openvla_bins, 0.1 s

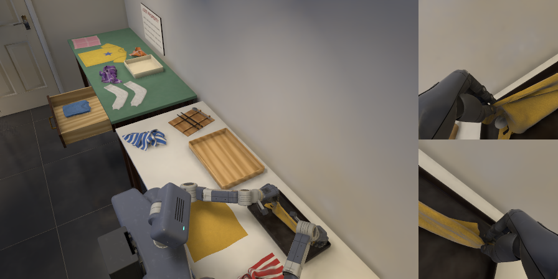R 490 483 1424, -1 75 66, 86 -33 38, 0, tips 14 40 125, 22 51 126, 4 50 126, -13 47 122, -27 49 109. L 345 310 1545, 41 50 76, -76 65 -2, 0, tips 14 -38 125, 22 -50 126, 3 -49 126, -13 -47 122, -28 -49 109. Base. Camera 2159, 0 -75 -66

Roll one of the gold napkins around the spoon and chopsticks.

128 128 128 128 128 128 0 128 128 128 128 128 128 128 128 128 128 128 128 128 128 128 125 130 128 127 127 129 0 128 128 128 128 128 128 128 128 128 128 128 128 128 128 128 128 128 128
